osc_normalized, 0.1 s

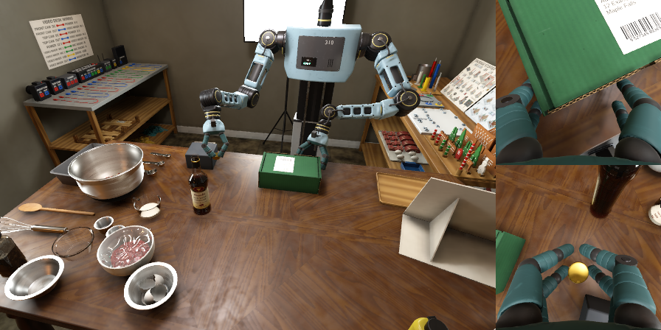R 609 -318 1027, 49 23 -84, 43 -90 1, 6, tips 18 -13 128, 19 9 127, -19 21 131, -19 -21 131. L 427 35 937, 52 -19 -83, -34 -94 0, 103, tips 18 60 131, 19 -60 131, -19 -59 131, -19 59 131. Base. Camera 1423 59 1581, -79 -24 -56, -29 96 -1

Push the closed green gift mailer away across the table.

[0.000, 0.000, 0.000, 0.000, 0.000, 0.000, 0.91, 0.000, 0.000, 0.000, 0.000, 0.000, 0.000, 0.000, 0.000, 0.000, 0.000, 0.000, 0.000, 0.127, -0.050, -0.002, -0.019, -0.050, 0.000, -0.82, 0.000, 0.000, 0.000, 0.000, 0.000, 0.000, 0.000, 0.000, 0.000, 0.000, 0.000, 0.000, 0.000, 0.000, 0.000]
